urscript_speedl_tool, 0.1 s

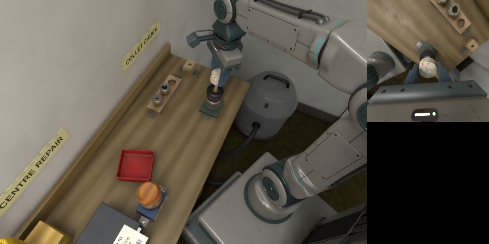R 118 539 496, 0 100 0, -33 0 94, 43. Camera 695, 3 85 53, 100 -3 0

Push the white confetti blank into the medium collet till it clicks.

speedl(in_tool([0.000, 0.000, 0.070, 0.00, 0.00, 0.00]), a=5)
rq_move(177)
